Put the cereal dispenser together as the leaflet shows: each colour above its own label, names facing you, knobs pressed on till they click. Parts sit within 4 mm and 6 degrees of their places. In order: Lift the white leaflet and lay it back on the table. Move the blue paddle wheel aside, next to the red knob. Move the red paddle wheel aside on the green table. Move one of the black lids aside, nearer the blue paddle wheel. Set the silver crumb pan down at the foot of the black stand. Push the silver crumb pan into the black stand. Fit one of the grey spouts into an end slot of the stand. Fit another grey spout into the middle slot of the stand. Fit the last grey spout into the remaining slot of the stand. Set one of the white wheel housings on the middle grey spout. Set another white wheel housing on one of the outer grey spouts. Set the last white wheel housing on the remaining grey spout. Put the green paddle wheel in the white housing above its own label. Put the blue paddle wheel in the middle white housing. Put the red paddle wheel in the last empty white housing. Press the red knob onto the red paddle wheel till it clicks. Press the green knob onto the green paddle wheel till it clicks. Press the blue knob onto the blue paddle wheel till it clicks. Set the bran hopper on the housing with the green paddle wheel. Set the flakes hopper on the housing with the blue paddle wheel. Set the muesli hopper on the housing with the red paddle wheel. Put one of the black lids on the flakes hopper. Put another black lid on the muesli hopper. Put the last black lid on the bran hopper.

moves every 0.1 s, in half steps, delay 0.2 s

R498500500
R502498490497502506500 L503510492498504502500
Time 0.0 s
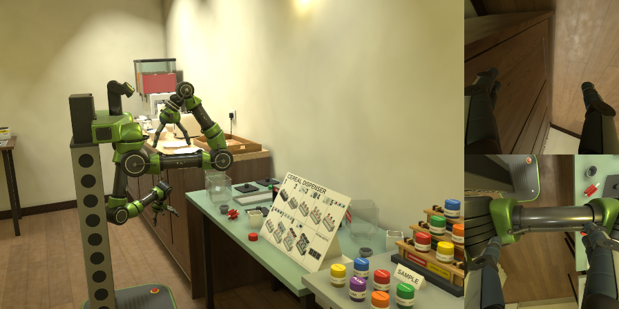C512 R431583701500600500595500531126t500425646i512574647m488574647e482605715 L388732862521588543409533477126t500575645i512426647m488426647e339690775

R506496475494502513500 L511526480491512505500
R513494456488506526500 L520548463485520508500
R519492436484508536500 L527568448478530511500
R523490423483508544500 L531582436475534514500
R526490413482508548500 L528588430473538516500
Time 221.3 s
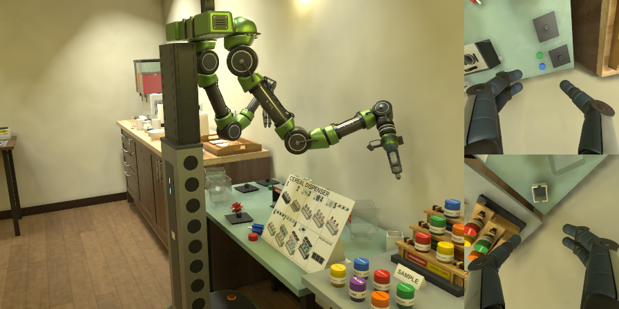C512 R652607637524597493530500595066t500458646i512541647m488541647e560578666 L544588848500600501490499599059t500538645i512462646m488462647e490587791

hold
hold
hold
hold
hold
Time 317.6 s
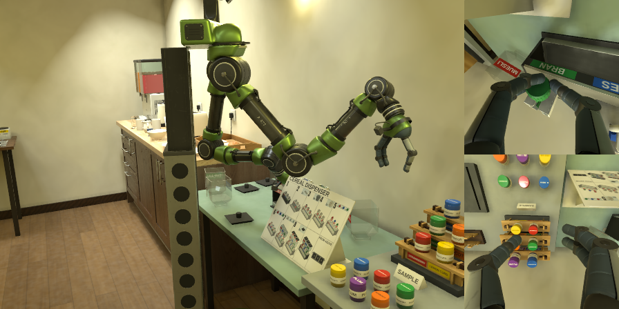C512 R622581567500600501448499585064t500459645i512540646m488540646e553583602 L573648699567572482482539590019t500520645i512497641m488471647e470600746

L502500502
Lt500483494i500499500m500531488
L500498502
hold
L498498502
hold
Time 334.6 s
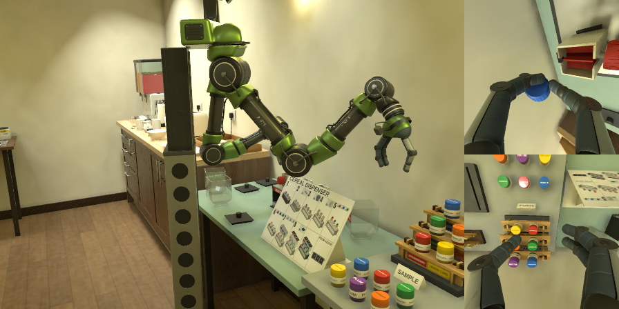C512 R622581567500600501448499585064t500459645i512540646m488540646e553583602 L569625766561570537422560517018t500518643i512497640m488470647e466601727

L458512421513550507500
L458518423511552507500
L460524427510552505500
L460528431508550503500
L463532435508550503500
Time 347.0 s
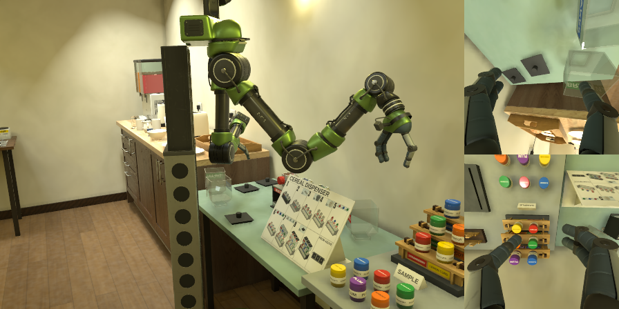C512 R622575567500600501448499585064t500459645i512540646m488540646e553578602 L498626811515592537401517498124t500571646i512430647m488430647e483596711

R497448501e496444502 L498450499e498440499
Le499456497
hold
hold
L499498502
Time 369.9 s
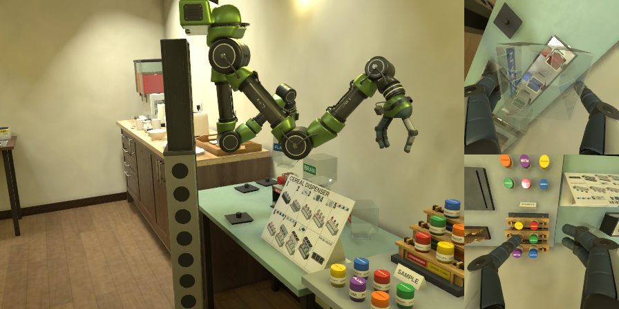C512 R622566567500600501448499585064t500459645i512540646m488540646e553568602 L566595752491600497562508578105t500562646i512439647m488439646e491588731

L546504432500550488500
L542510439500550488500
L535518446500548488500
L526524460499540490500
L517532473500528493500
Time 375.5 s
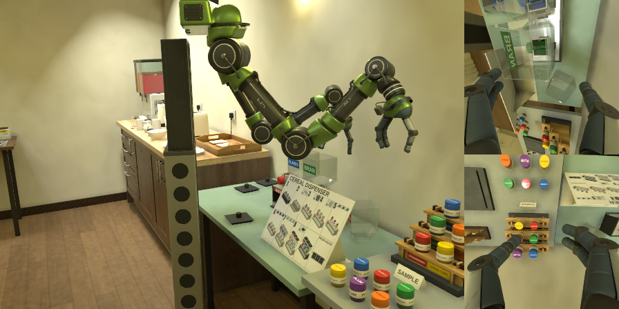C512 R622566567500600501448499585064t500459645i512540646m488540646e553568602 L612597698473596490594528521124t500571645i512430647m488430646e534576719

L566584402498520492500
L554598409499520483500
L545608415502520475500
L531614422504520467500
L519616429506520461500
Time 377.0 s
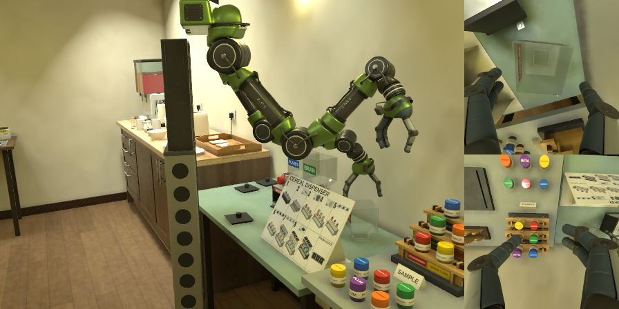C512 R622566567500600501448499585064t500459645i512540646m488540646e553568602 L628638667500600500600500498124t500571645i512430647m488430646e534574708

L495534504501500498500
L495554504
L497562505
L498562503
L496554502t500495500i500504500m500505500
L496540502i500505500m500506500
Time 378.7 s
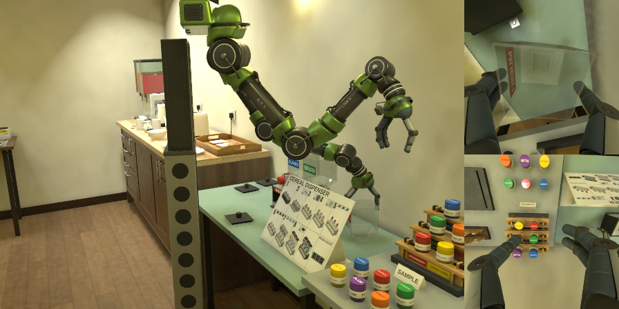C512 R622566567500600501448499585064t500459645i512540646m488540646e553568602 L628652668501600500600499498105t500560646i512438647m488438646e536572706

L511412502497496512500
L521388504495494523500
L530370505493490529500
L531362503493490529500
L526358500496490521500
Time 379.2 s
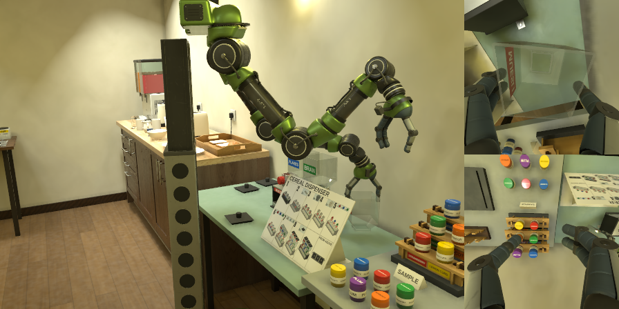C512 R622566567500600501448499585064t500459645i512540646m488540646e553568602 L630638668492600498600508501105t500560646i512438647m488438646e540570706

L518356498499490513500
L508354495500488507500
L500354493502488501500
L495356492502488497500
L494356491503488495500
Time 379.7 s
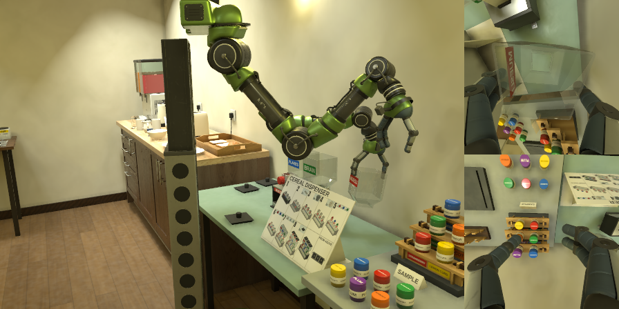C512 R622566567500600501448499585064t500459645i512540646m488540646e552568602 L634611667482598495598518508105t500560646i512438647m488438646e548563704

L489358491504488491500
L488358490505488489500
L482358488505488484500
L475362487506490483500
L474378485506490480500
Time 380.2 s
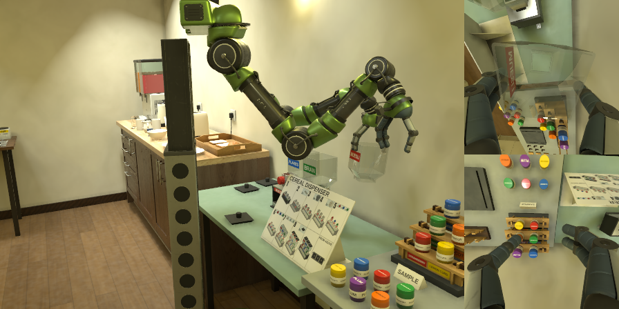C512 R622566567499600501448498585064t500459645i512540646m488540646e553568602 L633584665489599497598511516105t500560646i512438647m488438646e550559700

L473402487505492482500
L479436491504494486500
hold
hold
hold
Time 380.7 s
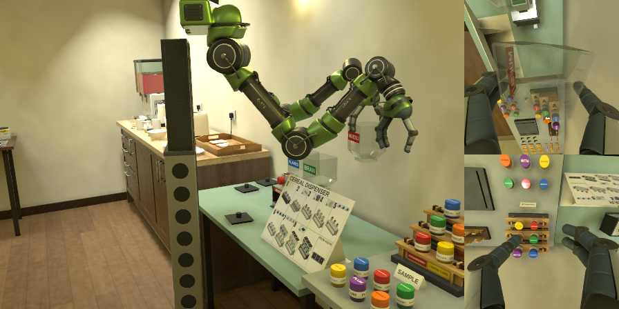C512 R622566567500600501448499585064t500459645i512540646m488540646e552568602 L629566662501600500598500521105t500560646i512438647m488438646e549558696

L498496503
hold
hold
hold
hold
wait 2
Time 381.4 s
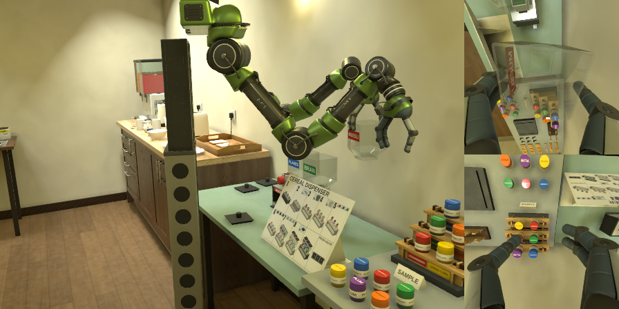C512 R622566567500600501448499585064t500459645i512540646m488540646e552568602 L629566662501600500598499521105t500560646i512438647m488438646e549558695

B498502499
B493507495
L495496504 B486514489
B477521483
B470529478
B463535473
B459541468
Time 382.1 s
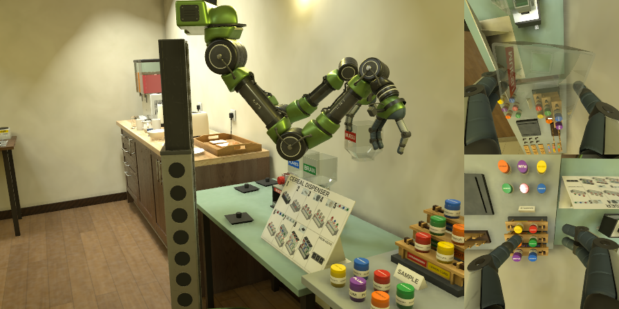C512 R612567567499600502451498587064t500459645i512540646m488540646e540568606 L623566662500600500598500518105t500560646i512438647m488438646e541558700

B454545465
B452548463
B450550462
B450550462
B450550462
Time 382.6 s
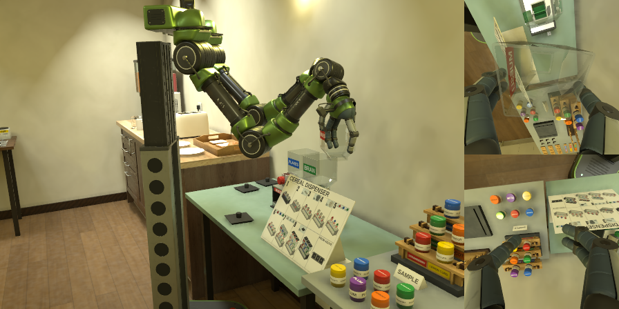C512 R574566573500600502462499592064t500459645i512540646m488540646e507568620 L596566667501600500600499506105t500560646i512438647m488438646e519558713

B452548463
R499498502 B455545465
B459540469
B465534473
B471528478
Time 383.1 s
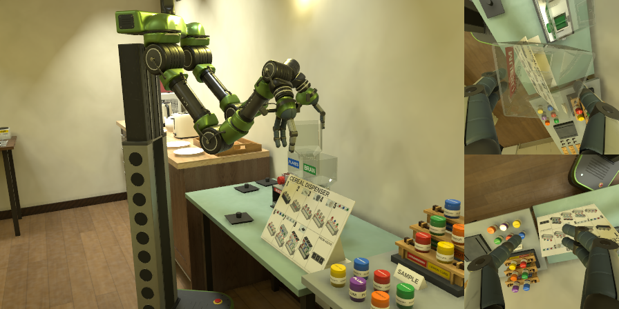C512 R534566585500600501474499597064t500459645i512540646m488540646e475568639 L568566674501600500600499493105t500560646i512438647m488438646e499558730

B478521483
B485514489
hold
hold
hold
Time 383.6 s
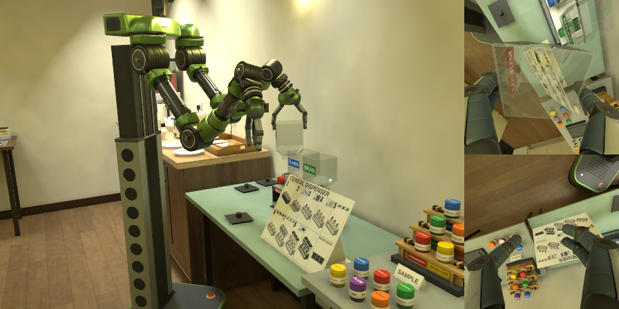C512 R516566592500600501480499598064t500459645i512540646m488540646e462568648 L555566679501600500599499486105t500560646i512438647m488438646e491557737

hold
hold
hold
hold
hold
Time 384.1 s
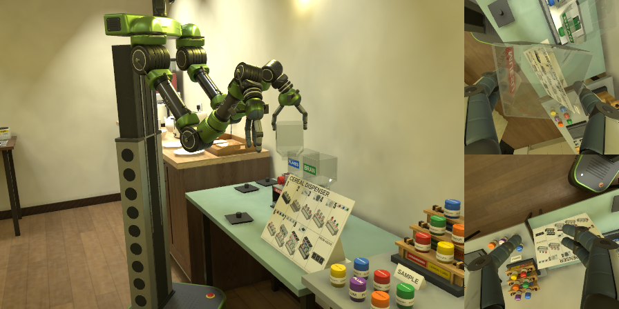C512 R516566591500600502480499598064t500459645i512540646m488540646e462568648 L555566678501600500599499487105t500560646i512438647m488438646e491558737

hold
hold
hold
hold
hold
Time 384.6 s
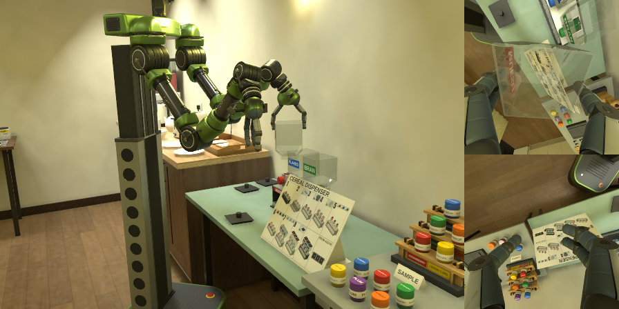C512 R516566592500600502480498598064t500459645i512540646m488540646e462568648 L555566679500600500599500487105t500560646i512438647m488438646e491558737

L496496534499498504500
L498496565498496508500
L497498604497492512500
L493500630497490512500
L488502645498488510500
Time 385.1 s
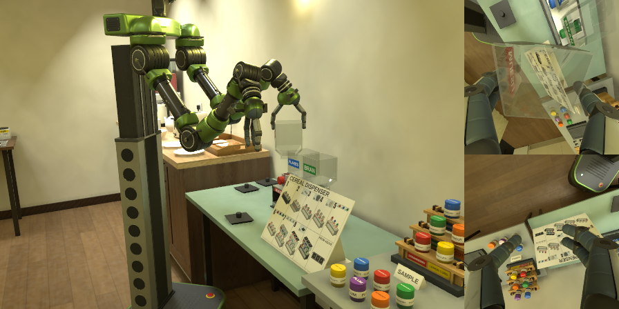C512 R516566592500600502480498598064t500459645i512540646m488540646e462568648 L555566684498600499599501488105t500560646i512438647m488438646e492560741

L480502649499488506500
L474506652500486502500
L470508651500486498500
L466512650501484496500
L466514650503484495500
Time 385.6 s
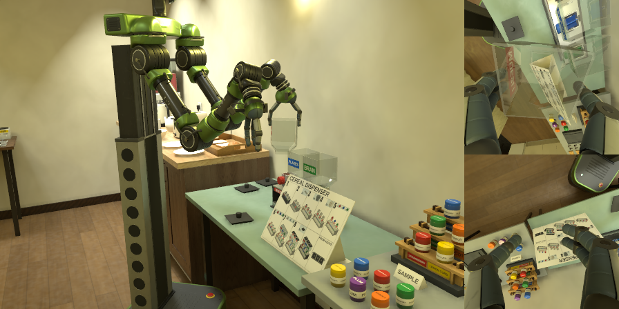C512 R516566592500600502480499598064t500459645i512540646m488540646e462568648 L552567710494600497600506496105t500560646i512438647m488438646e489570755

L468516651505482495500
L472518650508480494500
L485524648509474496500
L500532646511470496500
L525548633510466500500
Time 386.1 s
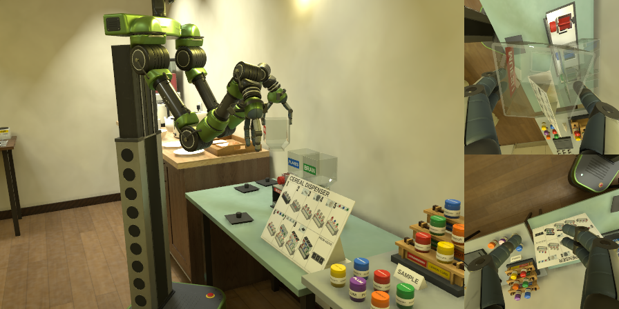C512 R516566592500600502480498598064t500459645i512540646m488540646e462568648 L547570739498600499600502507105t500560646i512438647m488438646e481579770

L547564617508466500500
L566584591506466499500
L575598568502470498500
L576606544497472497500
L570606526493476496500
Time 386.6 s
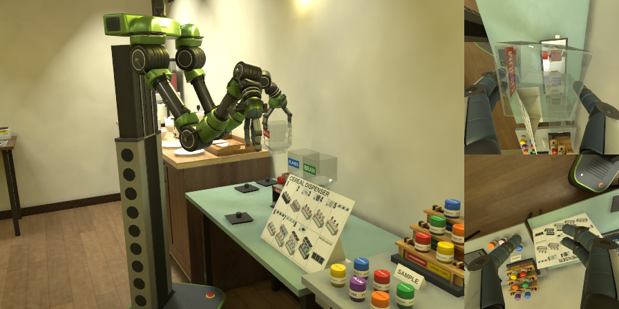C512 R516566592500600502480499598064t500459645i512540646m488540646e462568648 L554581762498600503596501529105t500560646i512438647m488438646e477583779

L551592511
L530572505495490497500
L514548501
L504528499
L500516500t500481502m500522502
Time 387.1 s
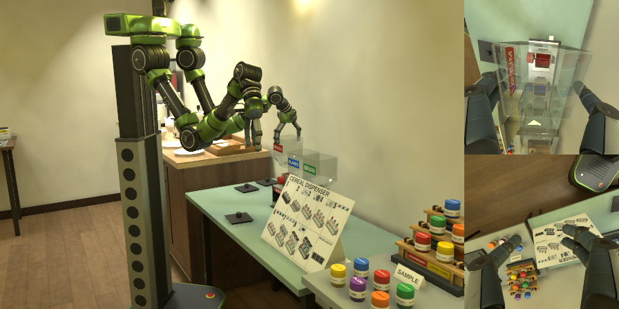C512 R516566592500600501480499598064t500459645i512540646m488540646e462568648 L565599766499600500591501541105t500560646i512438647m488438646e476583782

L498508500
hold
L498502502
hold
L498500502
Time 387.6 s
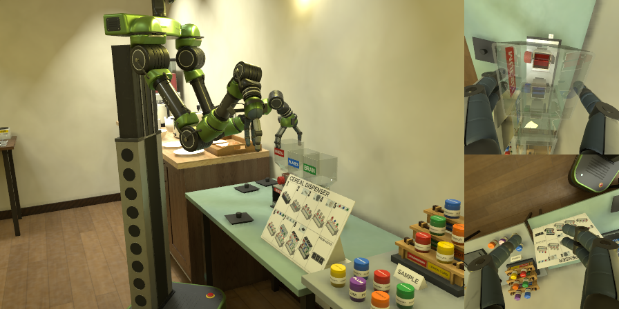C512 R516566592500600501480499598064t500459645i512540646m488540646e462568648 L565603766500600500591500541105t500560646i512438647m488438646e475584782

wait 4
L498498500
hold
hold
L500508500500502500500
L502518500
L502526500502504500500
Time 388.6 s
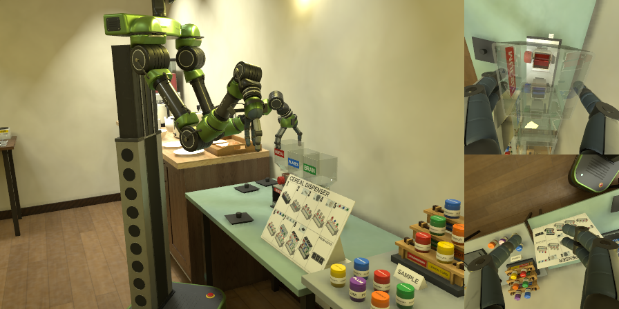C512 R516566592500600501480499598064t500459645i512540646m488540646e462568648 L565603766500600500591500541105t500560646i512438647m488438646e475584782

L502526500
L500524502
L498520502500500500500
L498514502
hold
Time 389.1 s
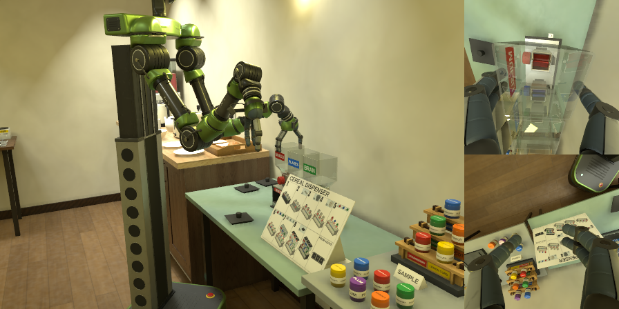C512 R516566592500600501480499598064t500459645i512540646m488540646e462568648 L566608765499600501592500540105t500560646i512438647m488438646e473584783

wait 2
L498500502t500486502i500515502m500517502
Lt500495501i500505501m500506501
Lt500501500i500499500m500499500
Lt500502500i500498500m500498500
Lt500503500i500497500m500497500
Lt500503500i500497500m500497500
hold
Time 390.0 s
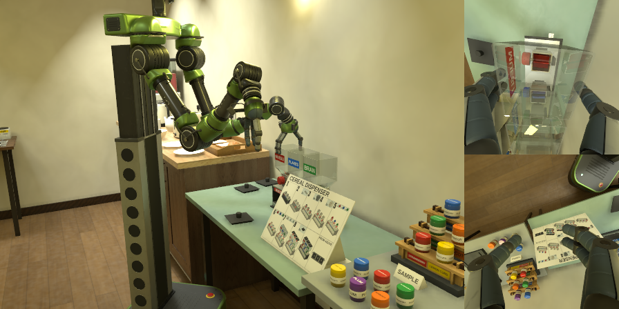C512 R516566592500600501480499598064t500459645i512540646m488540646e462568648 L566609765499600500592500540111t500564645i512436647m488436646e473584783

Lt500502500i500500501
L498494502t500502500i500501500
L498472502i500501500
L499448506i500500499
L495426523498496500500
L491418549498492502500
